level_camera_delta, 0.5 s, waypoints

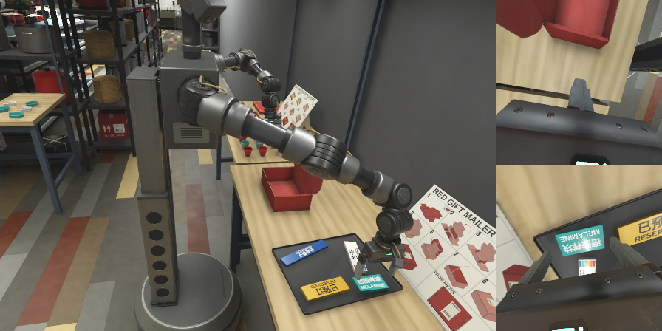R 449 728 664, 0 100 0, -98 0 -19, 110. L 152 624 1402, 6 94 -34, -98 0 -17, 0. Base. Camera 787, 3 48 88, 100 -6 0

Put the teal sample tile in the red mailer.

R500540501500500500500 L501500500 B500500500
